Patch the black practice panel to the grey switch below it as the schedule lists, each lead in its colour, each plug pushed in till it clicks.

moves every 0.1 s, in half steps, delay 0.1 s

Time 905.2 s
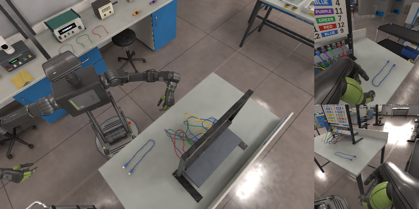C560 R304758299533577555586500448014t515526624i515568626m507543574r490541565l478539560e244737352 L490759392439577481471500596015t515474624i515433625m506456574r490460566l479461559e474770467

hold
hold
hold
hold
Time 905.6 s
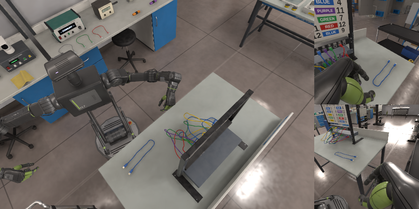C560 R305758299533577555586500448014t515526624i515568626m507543574r490541565l478539560e244737352 L492759392438577481471500596015t515474624i515433625m506456574r490460566l479461559e475770467

hold
hold
L495506491500498500500
L487514480500494500500
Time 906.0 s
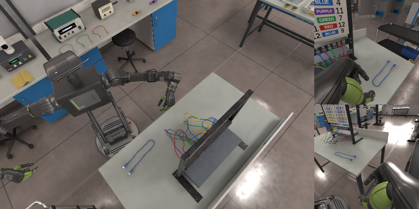C560 R305758299533577555586500448014t515526624i515568626m507543574r490541565l478539560e244737352 L491759392439577481471500596015t515474624i515433625m506456574r490460566l479461559e474771467

L473528462500490500500
L464540446500486500500
L457548437500484500500
L454552432498484500500
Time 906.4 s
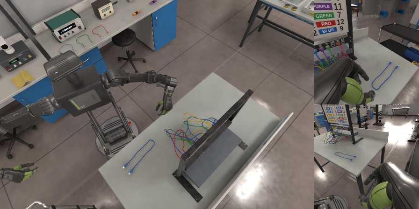C560 R305758299533577555586500448014t515526624i515568626m507543574r490541565l478539560e244737352 L485767382440577477463500593015t515474624i515433625m506456574r490460566l479461559e471776466

L452552430498482500500
L454552430498482500500
L454550430498482500500
L454550430498482500500
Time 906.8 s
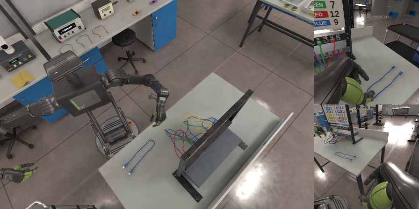C560 R305758299533577555586500448014t515526624i515568626m507543574r490541565l478539560e244737352 L475778367443577469452500588015t515474624i515433625m506456574r490460566l479461559e467782463

L454550430498480500500
L454552430500480500500
L454552430500482500500
L454550428498482500500
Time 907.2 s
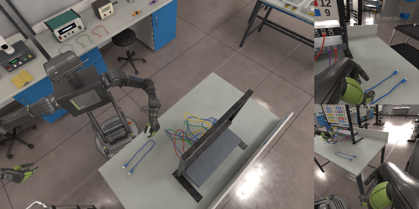C560 R304758298533577555586500448014t515526624i515568626m507543574r490541565l478539560e244737352 L465790351448577462441499581015t515474624i515433625m506456574r490460566l479461559e462790455

L456550431498482500500
L458550433500482500500
L459546437500484500500
L460542441498486500500
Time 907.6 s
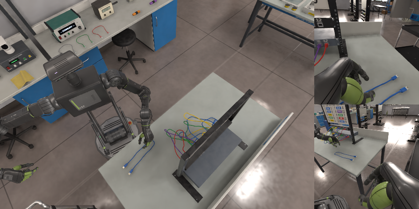C560 R304758298533577555586500448014t515526624i515568626m507543574r490541565l478539560e244737352 L455801336453577456431499572015t515474624i515433625m506456574r490460566l479461559e452799442

L464540446498488500500
L465538448500490500500
L465538448500490498500
L465538448500488500500
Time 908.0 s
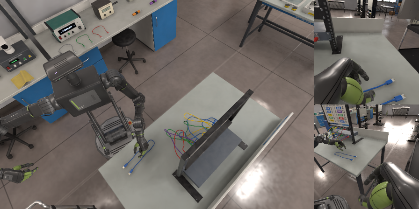C560 R304758298533577555586500448014t515526624i515568626m507543574r490541565l478539560e244737352 L447810323457577452425500567015t515474624i515433625m506456574r490460566l479461559e442805432

L465536450500490500500
L468532455498492500500e479504466
L477524466498492500500e499498478
L487514482e502498486
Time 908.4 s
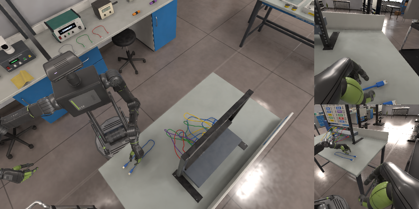C560 R304759298533577555586500448014t515526624i515568626m507543574r490541565l478539560e244737352 L440818312461577449421500561015t515474624i515433625m506456574r490460566l479461559e436806425

L495506493500498500500e499498492
hold
hold
hold
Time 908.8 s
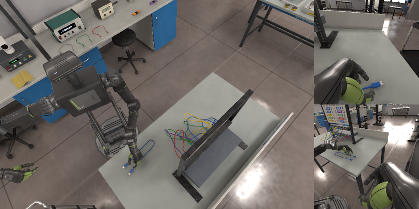C560 R304758298533577555586500448014t515526624i515568626m507543574r490541565l478539560e244736352 L439820310462577449420500560015t515474624i515433625m506456574r490460566l479461559e436806424

hold
hold
L504498503
L505498505
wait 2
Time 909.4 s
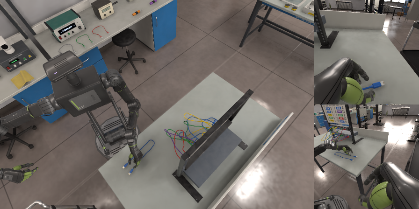C560 R304758298533577555586500448014t515526624i515568626m507543574r490541565l478539560e244736352 L439820311462577449420500560015t515474624i515433625m506456574r490460566l479461559e436806425

hold
L497506491
L493514479e503498482
L489522468500498500500e512494474
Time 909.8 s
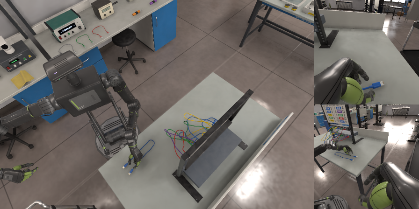C560 R304758298533577555586500448014t515526624i515568626m507543574r490541565l478539560e244737352 L438821308461577449420500560015t515474624i515433625m506456574r490460566l479461559e436805423

L487528466e512492472
L491528476e509492481
L496524489e507496493
L500518498e504498501
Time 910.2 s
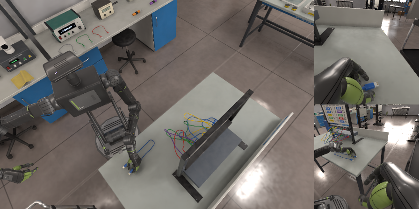C560 R304758298533577555586500448014t515526624i515568626m507543574r490541565l478539560e244737352 L437828303462577448419500559015t515474624i515433625m506456574r490460566l479461559e439804419

L500510502e500500502
hold
L502504502500498500500
Lt499496499i501504499
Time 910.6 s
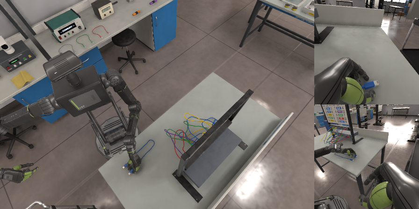C560 R304758298533577555586500448014t515526624i515568626m507543574r490541565l478539560e244737352 L436829303462576448419500559014t516474624i515433625m506456574r490460566l479461559e439804419

L502504502t500490498i502510498m500500497r500500497l500500498
Lt500485496i502514496
L501498504t499490498i501509498m500500497r500500497l501500497
L503490505t497508502i498491502m500500502r500500502l500500502
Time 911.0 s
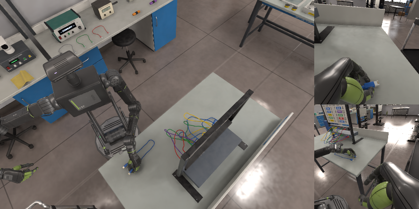C560 R304758298533577555586500448014t515526624i515568626m507543574r490541565l478539560e244737352 L436829303462577448419500558003t517466623i516441623m506456571r490460563l479461557e439804419

Lt498503501i499496501r500500502l500500502
Lt500502501i500498501m500501500r500499500l499500500
L500498502t500497500i500503500m500500497r500500497l500500498
L500504502t500496501i500501501m500500501r500500501l500500501
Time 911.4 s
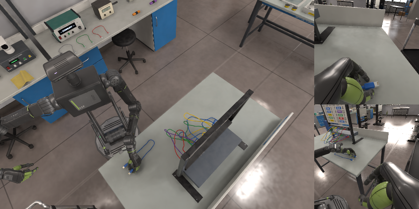C560 R304758298533577555586500448014t515526624i515568626m507543574r490541565l478539560e244737352 L437828303462577448419500558007t515469624i516438625m506457572r490459564l478461558e439804419

L500508502t500496501i500502501
L502510502t499496500i500503500
L502512502t498495500i500505500
Lt498498499i500502499
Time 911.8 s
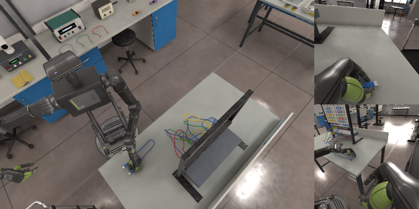C560 R304758299533577555586500448014t515526624i515568626m507543574r490541565l478539560e244737352 L437829303462576447419501559003t517466625i516439626m506456574r490460566l478461560e439804419

Lt498493498i500505498m500500499r500500499l501500499
Lt498492497i501507498m500500497r500500497l501500497
hold
Lm500500497r500500497
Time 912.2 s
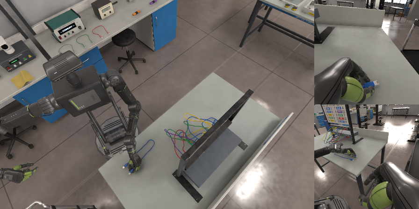C560 R304758298533577555586500448014t515526624i515568626m507543574r490541565l478539560e244737352 L437829303463576447419501558002t518465625i516441625m506456572r490460563l479461557e439804419

L499508504t498488496i501510497m500500497r500500497l500500498
L499502504t499483494i502515494m500500497l500500498
L499500504t499482494m500500497r500500497l500500498
Li503516494m500500497r500500497l501499498
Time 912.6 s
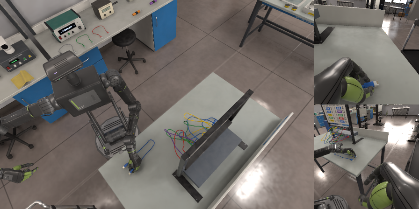C560 R304758298533577555586500448014t515526624i515568626m507543574r490541565l478539560e244737352 L437829303463576447419500558001t517464624i516441625m507456569r490460561l479461555e439804419

Lt500483494m500500497l501499498
hold
Lm500500497r499499498l500500498
L502496502
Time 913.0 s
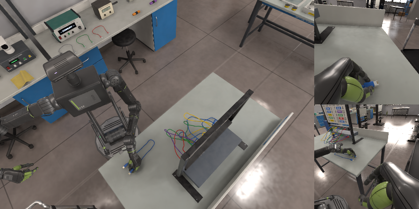C560 R304758298533577555586500448014t515526624i515568626m507543574r490541565l478539560e244737352 L437829303462576448419500558001t517464624i516441625m507456566r490460558l479460553e439804419

L502488502
L502472502t500486495i502514495m500499498r500499499l500499499
L502456502t500491497i501509497
L513450506500494500500t500493498i501507498r500498499
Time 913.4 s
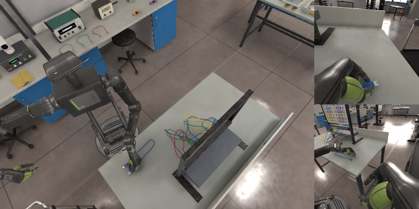C560 R305758298533577555586500448014t515526624i515568626m507543574r490541565l478539560e244737352 L437824303463577448419500558002t516464624i516441625m507455563r490458557l478459551e439804418

L530454513500486500500
L548464519500478500500m500500501e508498503
L565474524500472500500
L577478528498466500500
